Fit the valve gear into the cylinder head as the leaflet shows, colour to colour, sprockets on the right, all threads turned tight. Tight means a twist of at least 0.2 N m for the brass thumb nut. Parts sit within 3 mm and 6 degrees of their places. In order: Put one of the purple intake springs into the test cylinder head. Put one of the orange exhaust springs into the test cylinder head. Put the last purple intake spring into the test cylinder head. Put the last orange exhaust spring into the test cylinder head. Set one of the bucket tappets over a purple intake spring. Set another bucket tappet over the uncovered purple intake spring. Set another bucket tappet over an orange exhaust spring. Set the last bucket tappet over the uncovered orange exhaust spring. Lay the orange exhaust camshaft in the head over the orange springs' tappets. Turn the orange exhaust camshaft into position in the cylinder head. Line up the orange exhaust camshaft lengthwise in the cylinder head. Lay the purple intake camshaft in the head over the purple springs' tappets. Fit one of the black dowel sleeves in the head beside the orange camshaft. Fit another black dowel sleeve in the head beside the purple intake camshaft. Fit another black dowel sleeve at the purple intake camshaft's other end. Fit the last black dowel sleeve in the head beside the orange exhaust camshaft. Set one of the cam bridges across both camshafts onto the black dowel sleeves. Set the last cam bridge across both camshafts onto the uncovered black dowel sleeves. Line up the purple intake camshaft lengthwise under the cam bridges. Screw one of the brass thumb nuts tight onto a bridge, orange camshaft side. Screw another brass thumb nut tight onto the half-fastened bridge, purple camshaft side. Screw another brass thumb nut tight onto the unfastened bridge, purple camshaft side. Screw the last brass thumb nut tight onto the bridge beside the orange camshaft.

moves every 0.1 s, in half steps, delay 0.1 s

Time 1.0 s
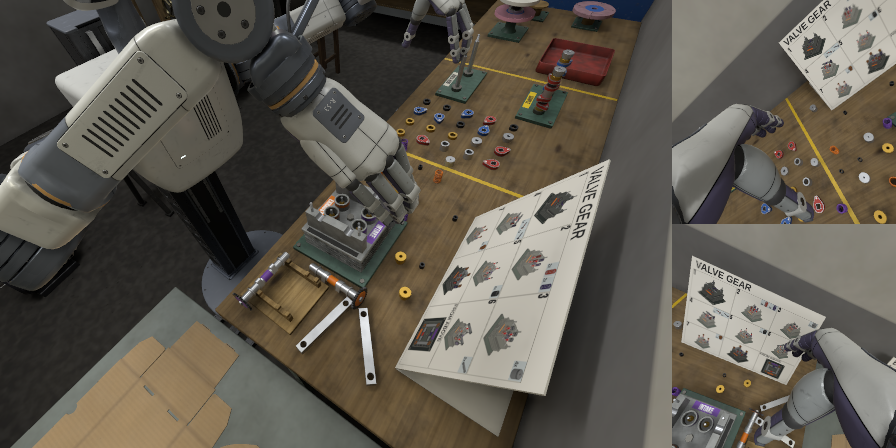C554 R506572320510596527580508440096t515488623i521606624m504606625r487607622l472604602e413565297 L546583421500600500421500561096t515512623i521394624m504394625r487393622l472396602e509586499

R498492546572506483500e473542468
R492480544582510485500e470550466
R484468539592512488500e463554465
R477454531599514494500e459558467
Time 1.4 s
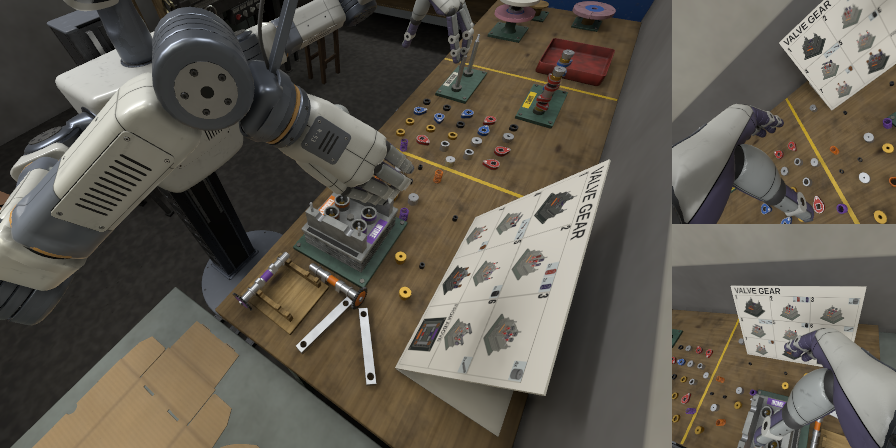C554 R506569332525563573578532446096t515488623i521606624m504606625r487607622l472604602e407574291 L546583421500600500421500561096t515512623i521394624m504394625r487393622l472396602e509586498

R469440518607514497500e453558467
R461428501614514502500e449560469
R451422482622514509500e437562471
R445418460628510516500e437560475
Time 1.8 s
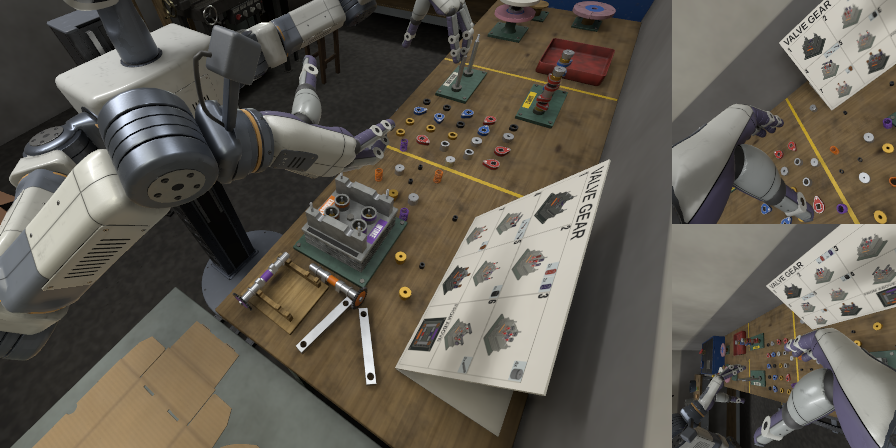C554 R500554336534495594574563476096t515488623i521606624m504606625r487607622l472604602e398586284 L546583421500600500421500561096t515512623i521394624m504394625r487393622l472396602e509586498

R440420436632508520500e430560479
R438426414635504525500e428556484
R435444398637498529500e419558488
R435460385640494532500e417552494
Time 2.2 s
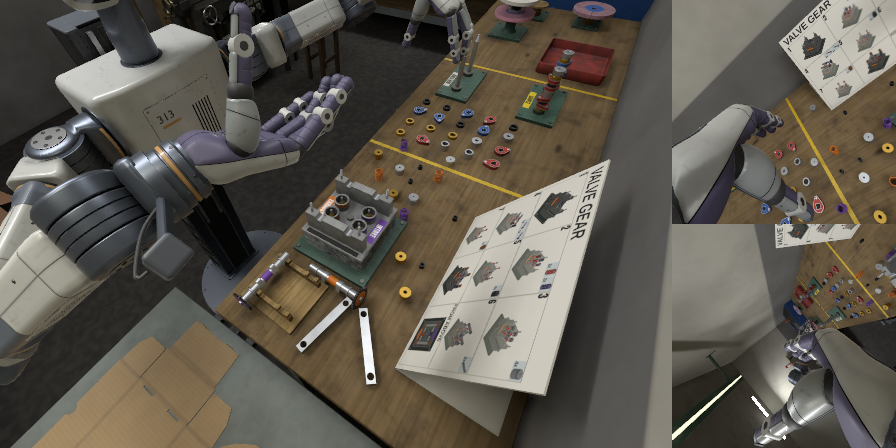C554 R488535320546428552563567539096t515488623i521606624m504606625r487607622l472604602e383597280 L546584421500600500421500561096t515512623i521394624m504394625r487393622l472396602e509586498

R437484380640490532500e412542498
R437506380643486533500e411536504
R441530384642484531500
R452544392637486526500
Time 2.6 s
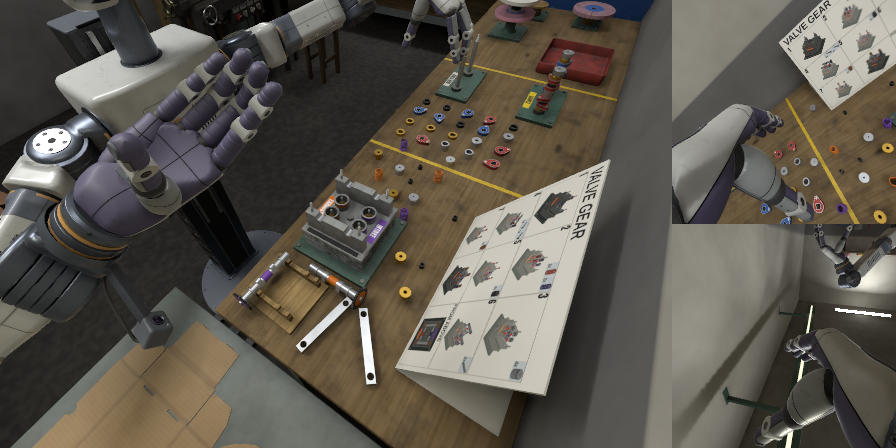C554 R476533292564427476547512587096t515488623i521606624m504606625r487607622l472604602e365606279 L546583420500600500421500561096t515512623i521394624m504394625r487393622l472396602e509586498

R471548403628490520500
R496540419617496516500e488512503
R521538443603500519500e521502497
R535544467592498524500e539494494
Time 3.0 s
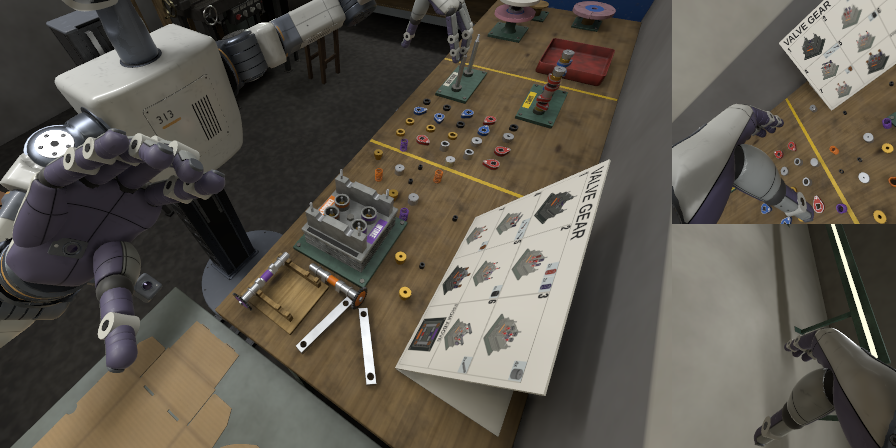C554 R471544272574480436545444570096t515488623i521606624m504606625r487607622l472604602e355610281 L545583420500600500421500561096t515512623i521394624m504394625r487393622l472396602e509586498

R537554489586496529500e541492493
R530564507581496534500
R523572520572496538500
R513578518563498543500e530488497
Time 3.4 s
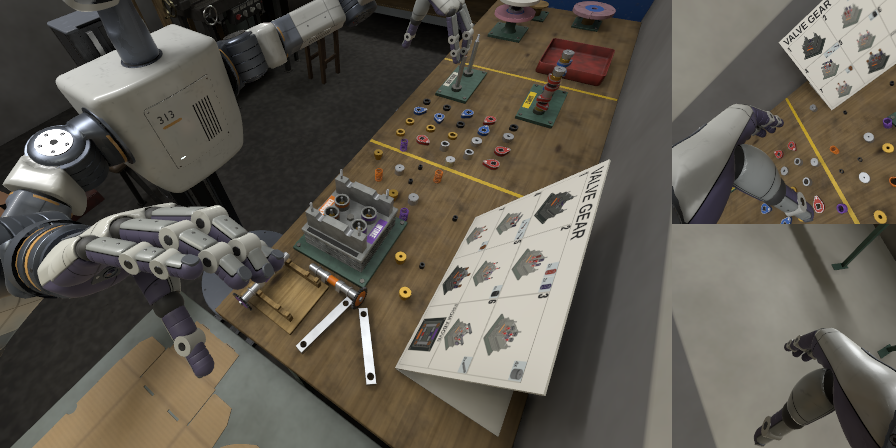C554 R478558271574535442559425530096t515488623i521606624m504606625r487607622l472604602e362608280 L546583420500600500421500561096t515512623i521394624m504394625r487393622l472396602e509586498

R501588502554502547500e526494498
R489592487545504551500e517496498
R480592481537504553500e515498499
R472584489533500550500e511498499
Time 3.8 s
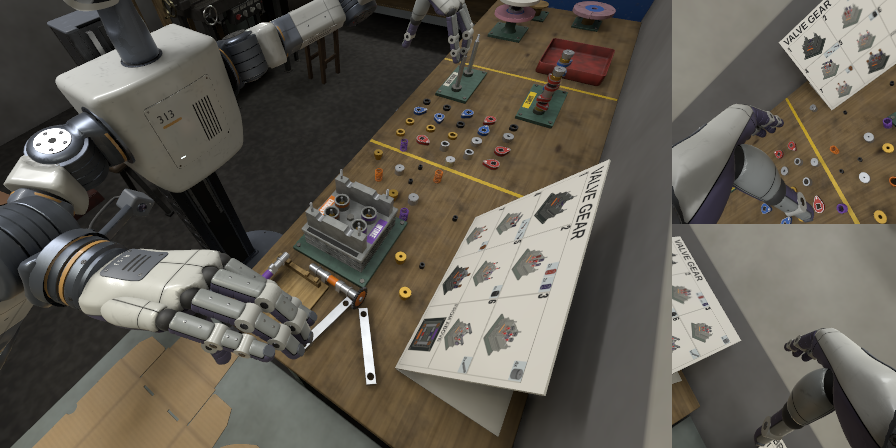C554 R478575272558571460579439506096t515488623i521606624m504606625r487607622l472604602e367606279 L546584421500600500421500561096t515512623i521394624m504394625r487393622l472396602e509586498

R466574499530496548500e511496499
R462564505528494544500e511496499
R462552509524492540500e509500500
R464542513521490534500e509498500
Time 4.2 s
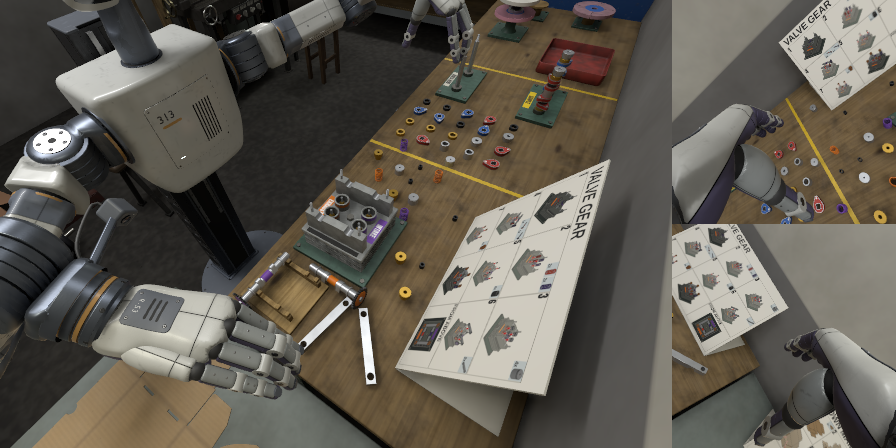C554 R469593272527595481596472497096t515488623i521606624m504606625r487607622l472604602e369606279 L546583421500600500421500561096t515512623i521394624m504394625r487393622l472396602e509586498

R467534514519490531500e509498500
R470526512515492526500e509500500
R475520512512492521500
R478514511511492517500
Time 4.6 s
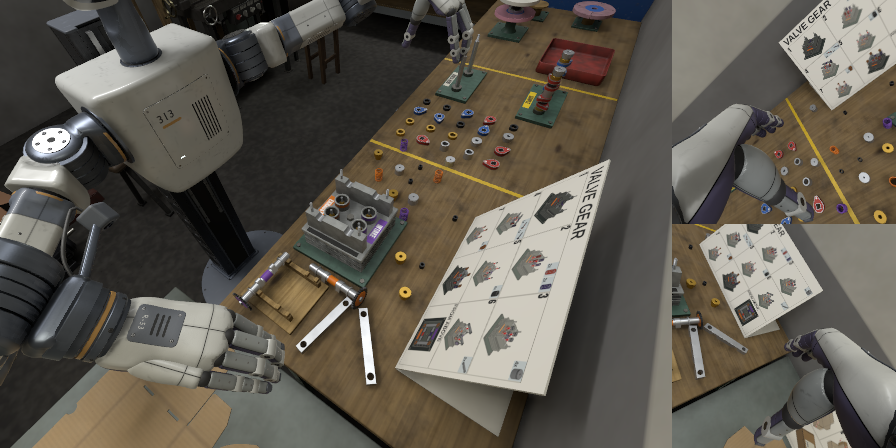C554 R461600275508600495600492502096t515488623i521606624m504606625r487607622l472604602e371606279 L546584421500600500421500561096t515512623i521394624m504394625r487393622l472396602e509586499

R484510508508494512500
R488506503505496506500
hold
R500500500501500502500
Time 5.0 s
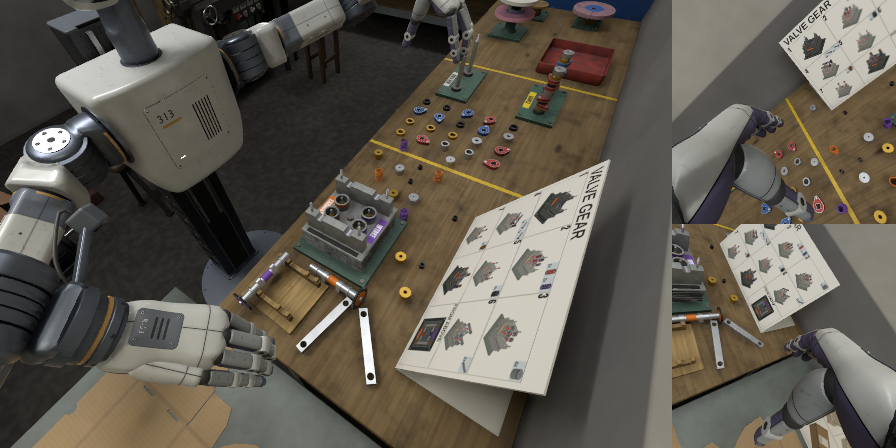C554 R458602277501600500600499505096t515488623i521606624m504606625r487607622l472604602e371605279 L546583421500600500421500561096t515512623i521394624m504394625r487393622l472396602e509586498

hold
R500500500
hold
hold
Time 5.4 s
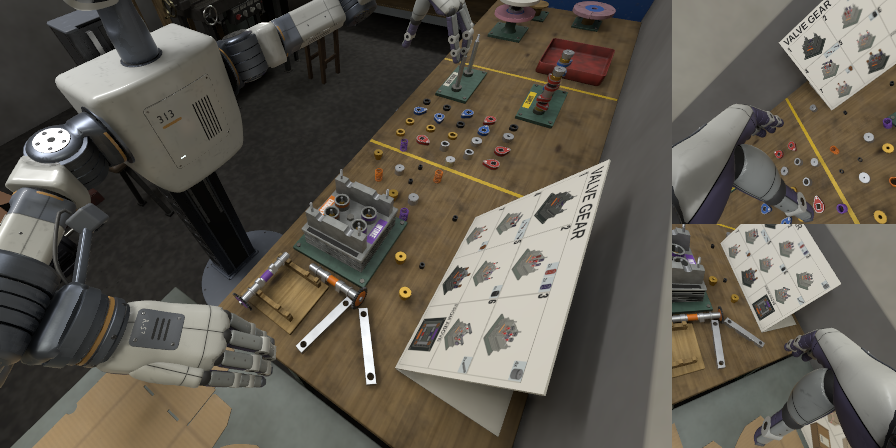C554 R458602277500600500600500505096t515488623i521606624m504606625r487607622l472604602e371605279 L546583421500600500421500561096t515512623i521394624m504394625r487393622l472396602e509586498

Lr500502501
Li501500500m501500500r500525500l501510505
Li502500500m502500500r501555484l504540505
Li502500500r502559458l507562483
Lr502538446l506552456
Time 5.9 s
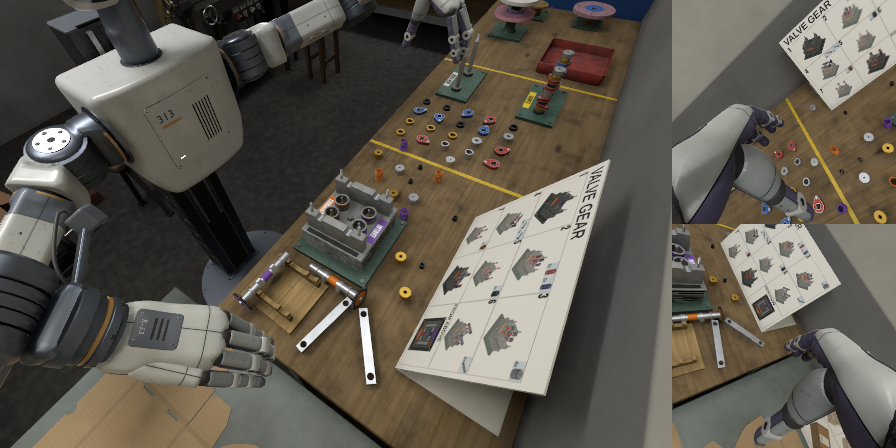C554 R458602277500600500600500505096t515488623i521606624m504606625r487607622l472604602e371605279 L546583420500600500421500561096t515512623i522395624m505394625r488422620l473411609e509586498

Lr501512463l503524456
Lr501501485l500502474
Lr500500496l500499494
L499500507t500494501i501509501m500507500l500499496
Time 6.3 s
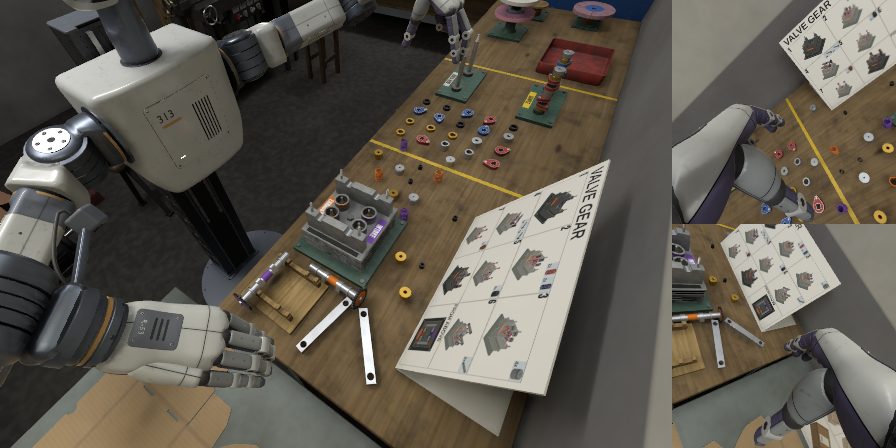C554 R458602277500600500600500505096t515488623i521606624m504606625r487607622l472604602e371605279 L546583420500600500421500561096t515512623i523394624m506394625r490460568l478462563e509586498

L494500534t500488501i501515501m500512500
L489508559t500487501i500514500m500512500r500500499
L487540564t500487500i500511500m500512500
L489576550t500488500i500512500m500512500l501500500
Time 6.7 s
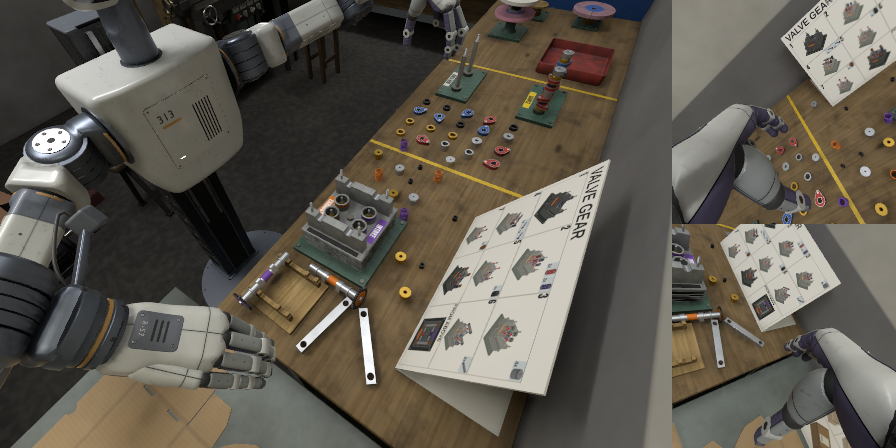C554 R458602277500600500600500505096t515488623i521606624m504606625r487607622l472604602e371605279 L545584426500600500421500561080t515501624i524409625m506405625r490460566l478461559e506587503

L494602529t500487500i500513500m500512500
L497614517t500487500i500512500m500512500
L499620512t500489500i500510500m500512500
L497618512t500490500i500505500m500511500
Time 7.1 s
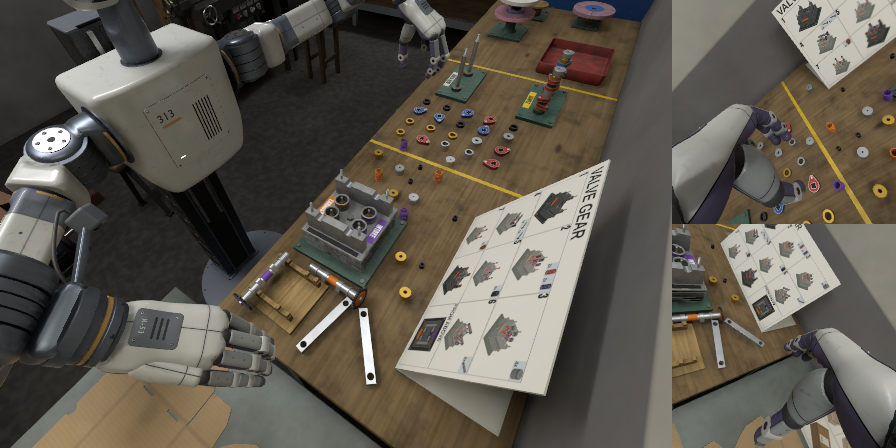C554 R458602277500600500600500505096t515488623i521606624m504606625r487607622l472604602e371605279 L543603434500600500421500561050t515486624i524423625m506419625r490460566l479461559e495593516

L497618512t500498500i500504500m500505500
L497618512t500497500m500503500
L499618512t500497499i500503499m500502499e469504524
L498612510t501485497i499507499m500508498r500500498l500500498e481506516
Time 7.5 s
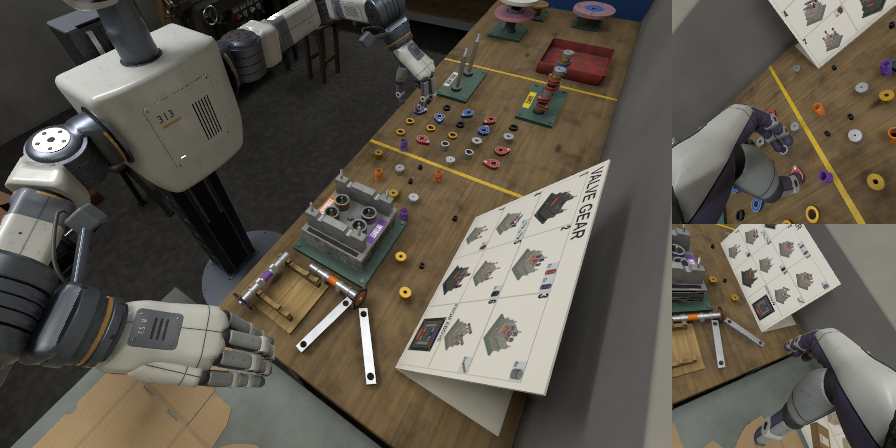C554 R458602277500600500600500505096t515488623i521606624m504606625r487607622l472604602e371605279 L543627436500600500421500561034t515479624i524430625m506429625r490460566l479461559e485595523

L497594508t500495499i500503499m500503499r500500499l500500499
L498568505t501488497i499505499m500506498r500499498l500500498
L499536503t499507502i500495501m501496501r500500501l500500501
hold
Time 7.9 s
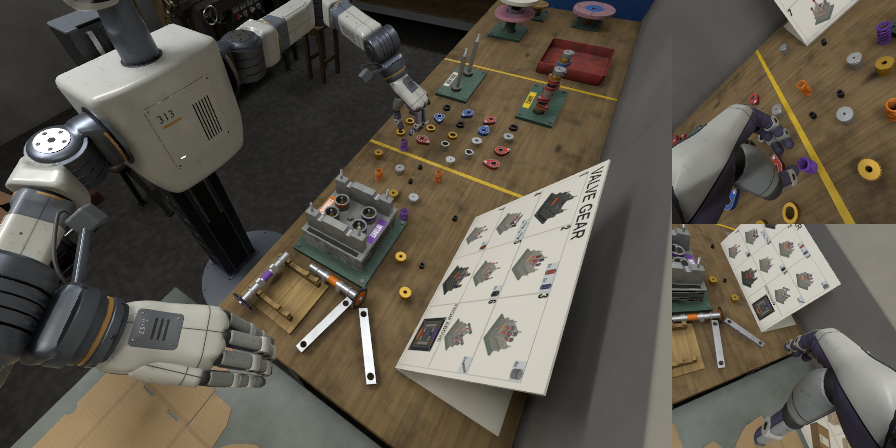C554 R458602277500600500600500505096t515488623i521606624m504606625r487607622l472604602e371605279 L542647438500600500421500561019t516469623i523435624m506435624r490460565l479461558e482595525

Li501495501m500495502
L500500500r500500501
hold
hold
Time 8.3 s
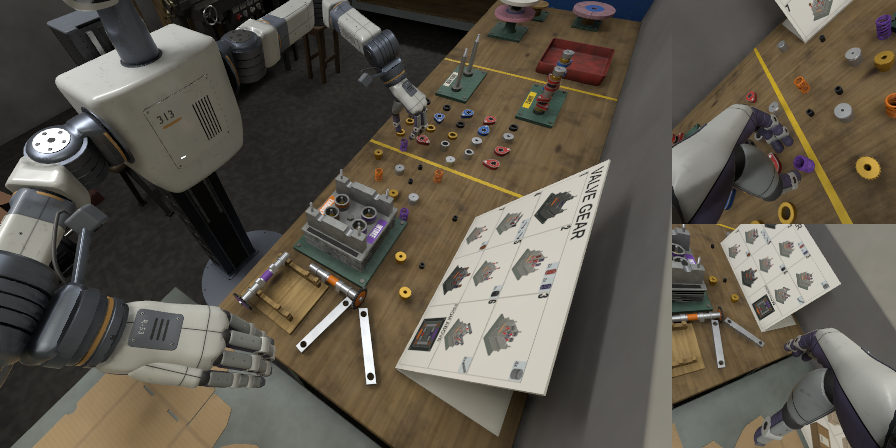C554 R458602277500600500600500505096t515488623i521606624m504606625r487607622l472604602e371605279 L542648438500600500421500561031t515476625i524430625m506430625r490460566l478461559e482595525

L502518499
L501534497
L499540498
L502534499
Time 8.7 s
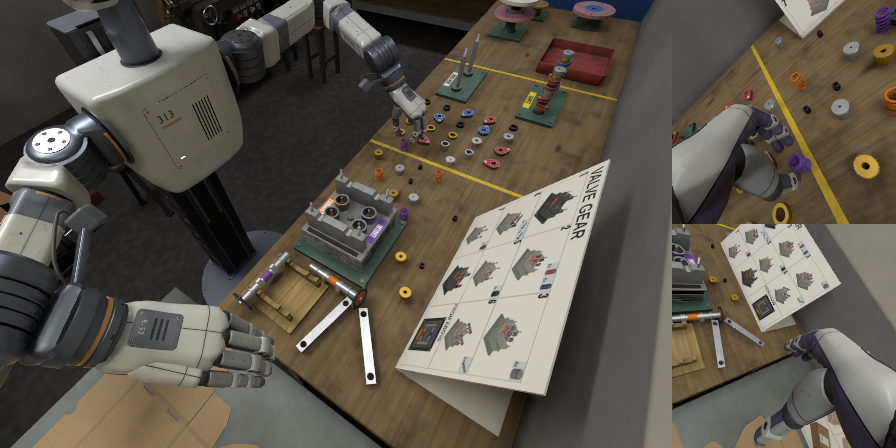C554 R458602277500600500600500505096t515488623i521606624m504606625r487607622l472604602e371605279 L542653438500600500421500561031t515476625i524430625m506430625r490460566l478461559e483595525

L500522500
hold
hold
Lt500493500i500505500m500505500
hold
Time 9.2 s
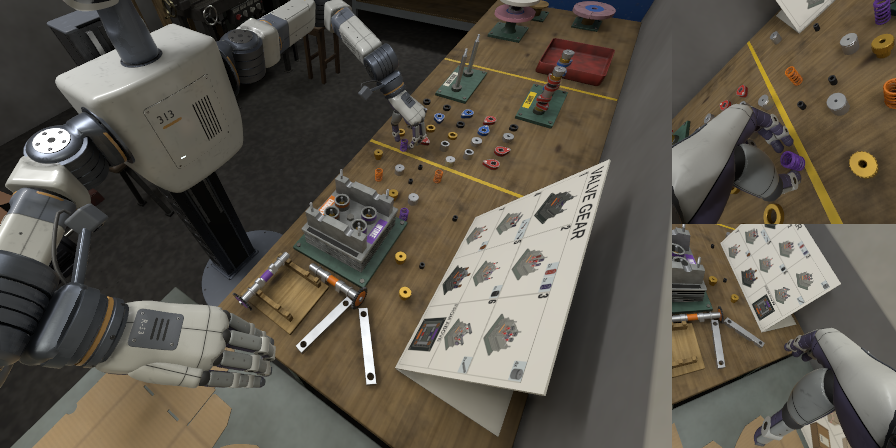C554 R458602277500600500600500505096t515488623i521606624m504606625r487607622l472604602e371605279 L542656438500600500421500561031t515476625i524430625m506430625r490460566l478461559e483595525

Lt500494500i500505500m500505500
Lt500495500i500505500m500505500
Lt500495500i500505500m500505500
Lt500495500i500505500m500505500
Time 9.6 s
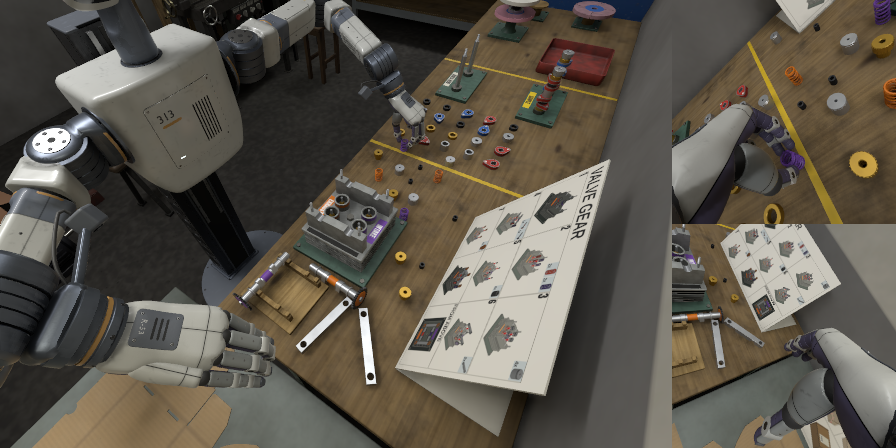C554 R458602277500600500600500505096t515488623i521606624m504606625r487607622l472604602e371605279 L542656438500600500421500561018t515469625i524436625m506436626r490460566l478461559e483595525

Lt500500499i499500500
Lt501494498i499502499m500502499r500500499
L499496498t501492497i499503499m500502498r500500497l501500498
L494476487t501493498i500503499
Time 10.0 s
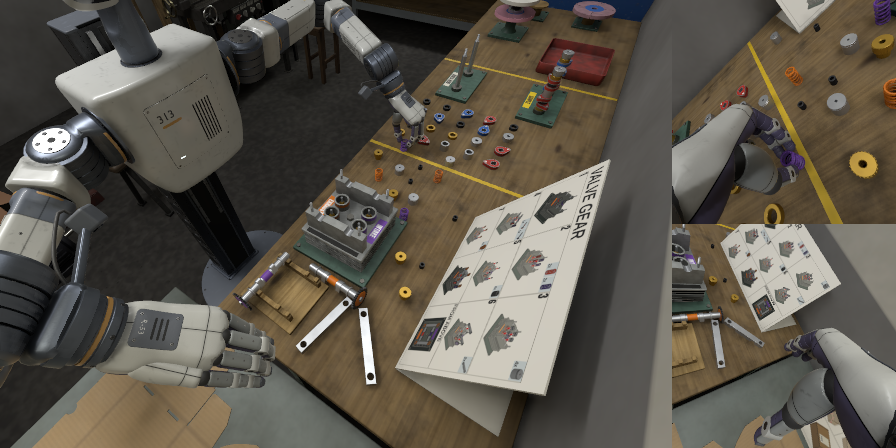C554 R458602277500600500600500505096t515488623i521606624m504606625r487607622l472604602e371605279 L542656438500600500421500561014t515468625i524438626m506439626r490460566l478461559e483595525

L488450470t500495499m500502499r500500497l501500497
R500500500 L479430448r500499497
L470420430l500499498
L467416423
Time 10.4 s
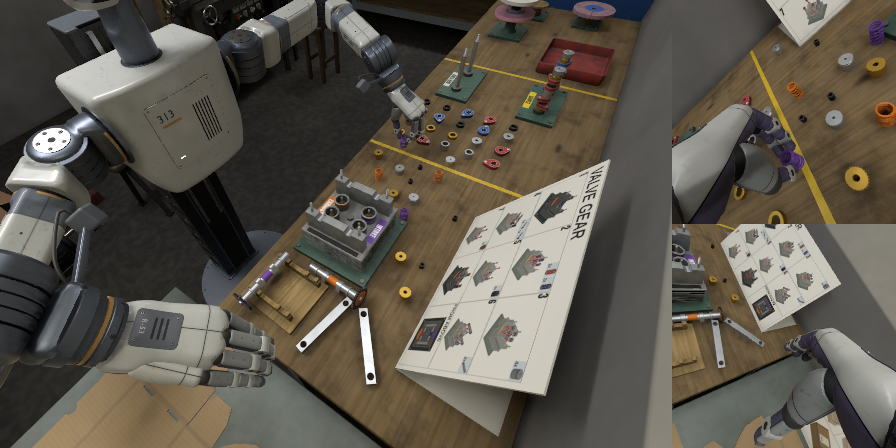C554 R458602277500600500600500505096t515488623i521606624m504606625r487607622l472604602e371605279 L540648432500600500421500561013t515467624i524438625m506439625r490460562l479461556e486596523

L466416421r500499499
L466420421t500494498m500503499l500500499
L464426417r500499499
L462440407r500500499e571480412
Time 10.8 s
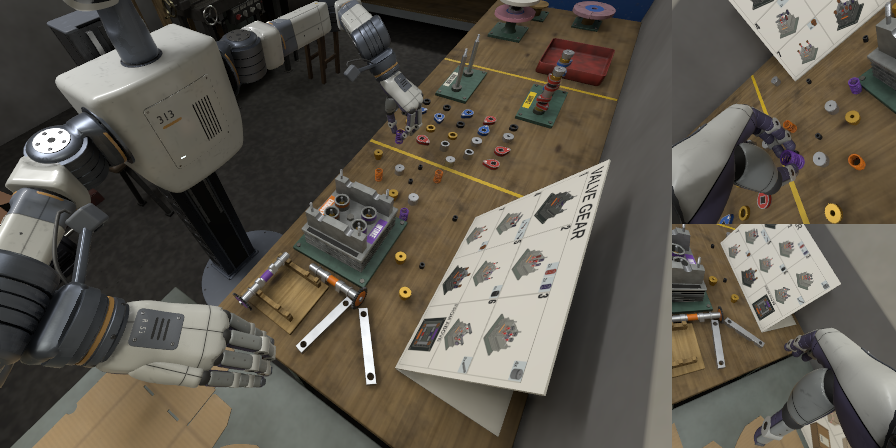C554 R458602277500600500600500505096t515488623i521606624m504606625r487607622l472604602e371605279 L534633418500600500421500561013t515467624i524438625m506439625r490459561l479460555e498596512

L460456399r500500499
L455474393
L454490391
L454498391e548484379
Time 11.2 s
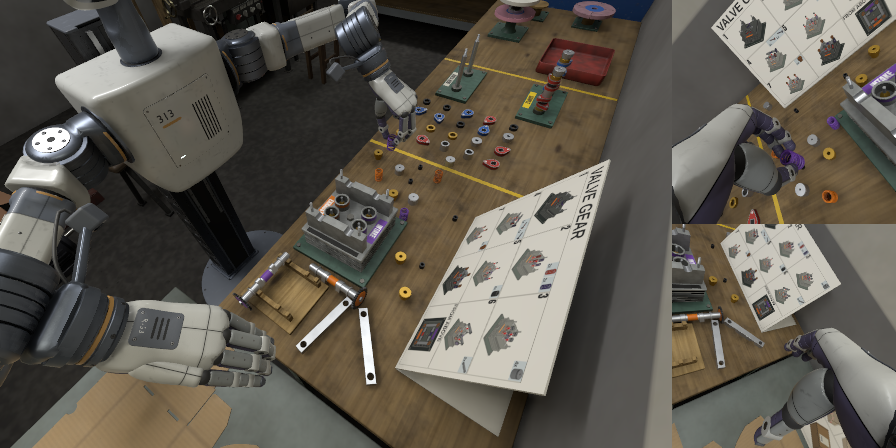C554 R458602277500600500600500505096t515488623i521606624m504606625r487607622l472604602e371605279 L524621396500600500421500561013t515467624i524438625m506439625r490459560l478460554e513592492

L454500391e538482377
L454500391e527482373
L452504392e518486378
L453516394
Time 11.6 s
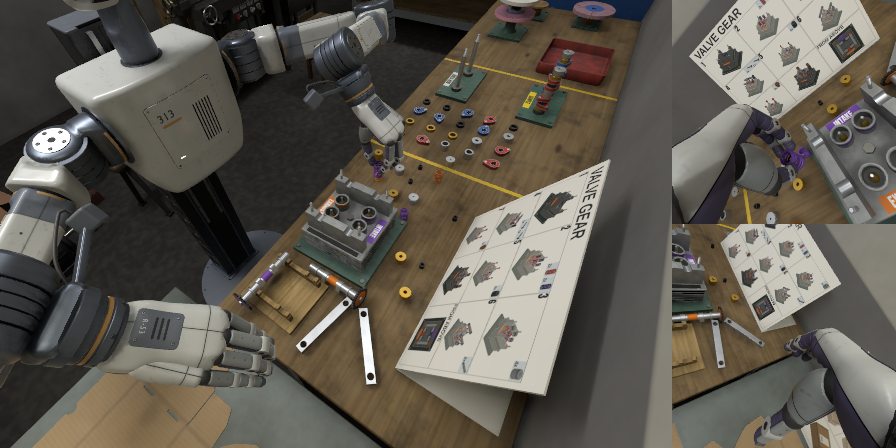C554 R458602277500600500600500505096t515488623i521606624m504606625r487607622l472604602e371605279 L515621374500600500421500561013t515467624i524438625m506439625r490459560l478460554e521589467

L456528401
L466538421
L478536446
L490524476
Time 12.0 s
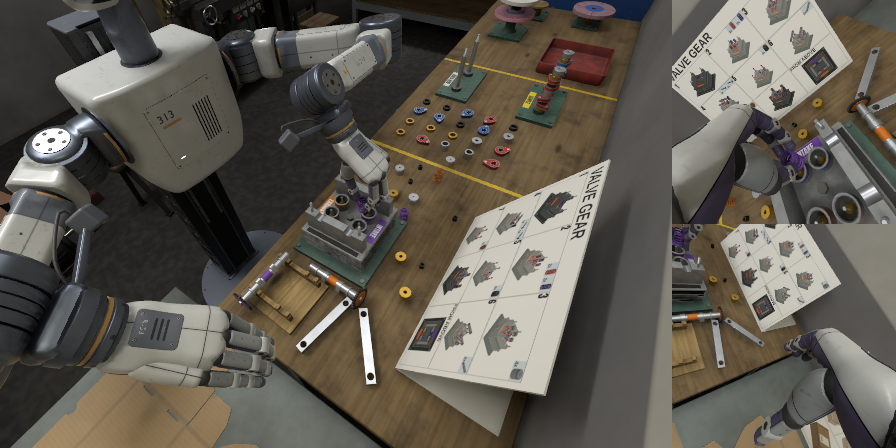C554 R458602277500600500600500505096t515488623i521606624m504606625r487607622l472604602e372605279 L506626354500600500421500561013t515467624i524438625m506439625r490459560l478460554e522589444

L496508493
hold
hold
hold
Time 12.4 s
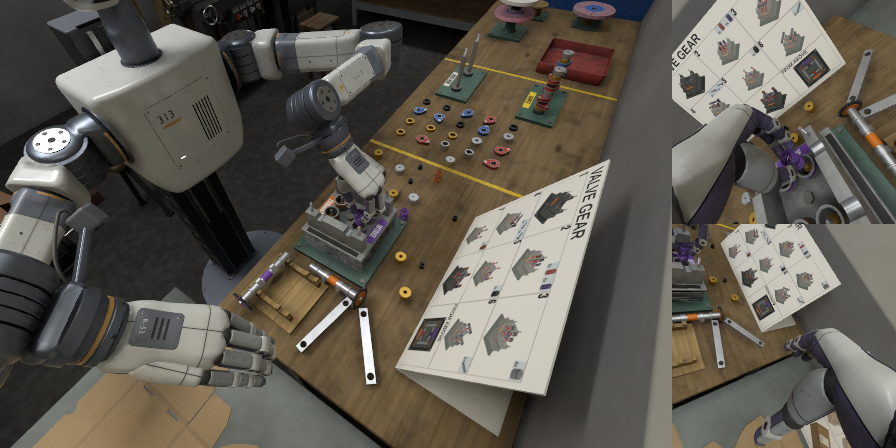C554 R458602277500600500600500505096t515488623i521606624m504606625r487607622l472604602e372605279 L505629351500600500421500561013t515467624i524438625m506439625r490459560l478460554e522591440

L498502501
L497508504
L497518504
L498530501
L500536500
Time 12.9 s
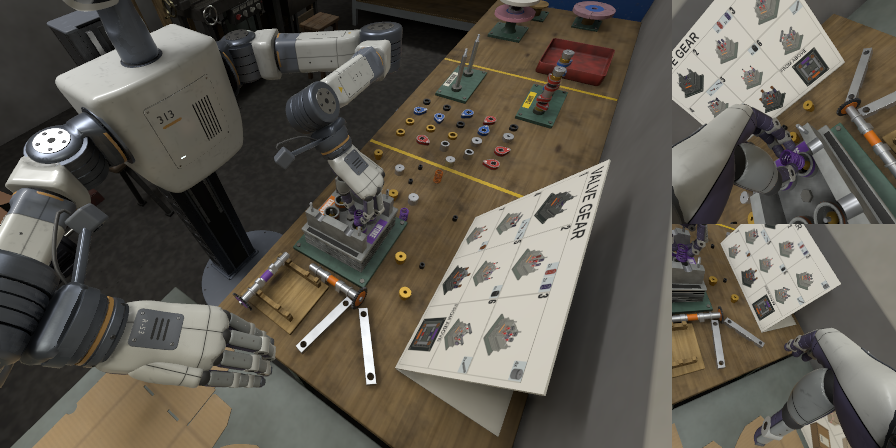C554 R458602277500600500600500505096t515488623i521606624m504606625r487607622l472604602e371605279 L504630351500600500421500561013t515467624i524438625m506439625r490459560l478460554e522592441

L500536500
L500524500
Le499498498
hold
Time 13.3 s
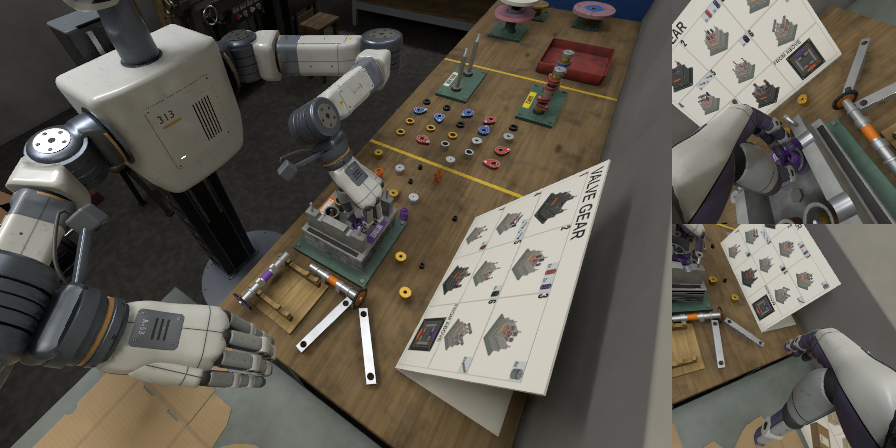C554 R458602277500600500600500505096t515488623i521606624m504606625r487607622l472604602e371605279 L504637351500600500421500561013t515467624i524438625m506439625r490459560l478460554e522595441

hold
hold
Lt500497500i500501500m500502500
Lt500499500i500499500m500500501
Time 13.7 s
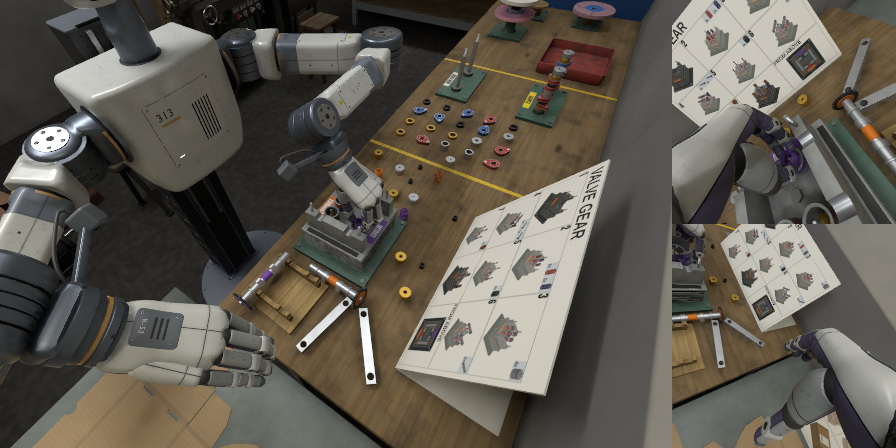C554 R458602277500600500600500505096t515488623i521606624m504606625r487607622l472604602e371605279 L504637351500600500421500561013t515467624i524439625m506439625r490459560l478460554e522594441

Lt500502500i500498500m500498500
L500502500t500504500i500495500m500495500
Lt500506500i500493500m500492500r500500502l500500501
Lt500506500i500493500m500492500l500501502
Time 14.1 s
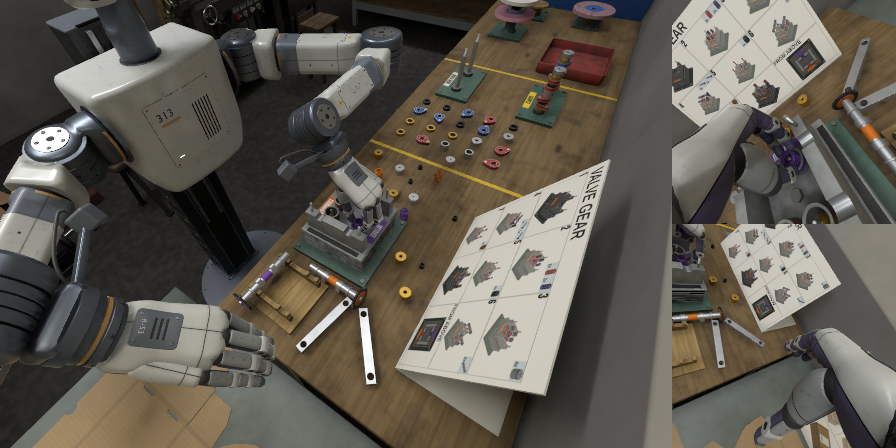C554 R458602277500600500600500505096t515488623i521606624m504606625r487607622l472604602e371605279 L504637351500600500421500561017t514470625i524437625m506438625r490459560l478460554e522594441

Lt501503500i500497500m500493500r500500503l500501504
Ll501501504
L504486505i500501500m500499500r500500502l501500502
L512460512m500502500r500500502l501500502
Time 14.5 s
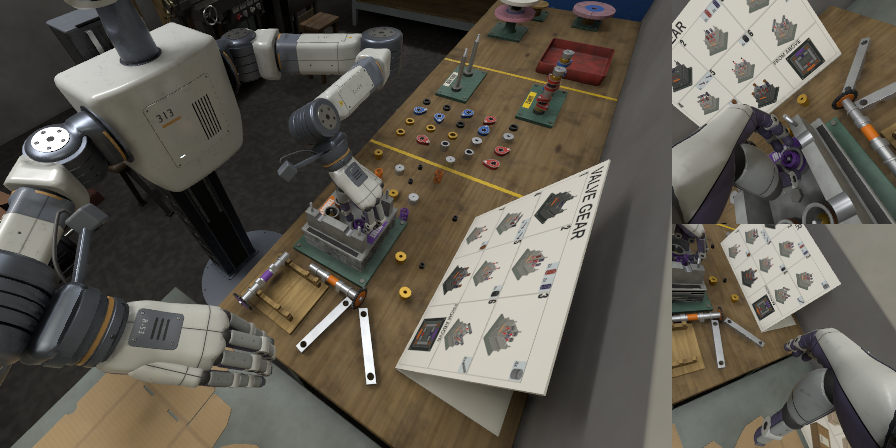C554 R458602277500600500600500505096t515488623i521606624m504606625r487607622l472604602e371605279 L504637351500600500421500561029t515475625i524431625m506429625r490459563l478461558e522594441

L527436524t500502500i500499500m500501500l500500501
L544422541
L559430558r500501501
L572450570e498484588
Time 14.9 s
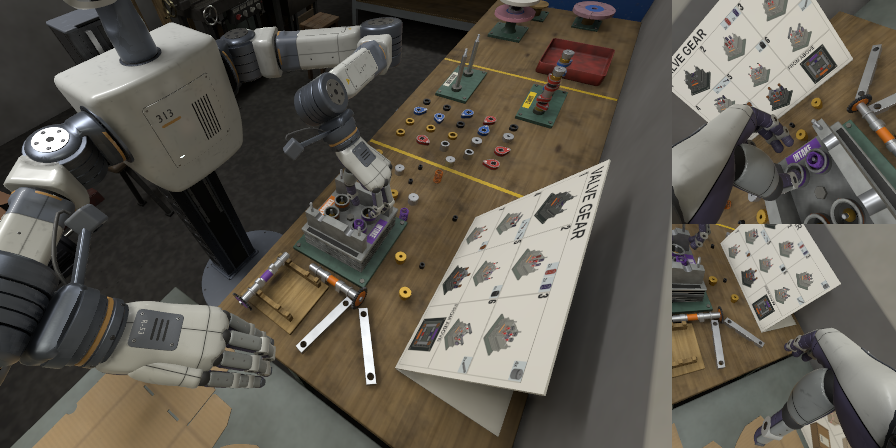C554 R458602277500600500600500505096t515488623i521606624m504606625r487607622l472604602e371605279 L509626356500600500421500561030t515476625i524431625m506430625r490459565l479461560e522590447

L582474576r500501501e494494597
L586490580
L586500580
L586508580
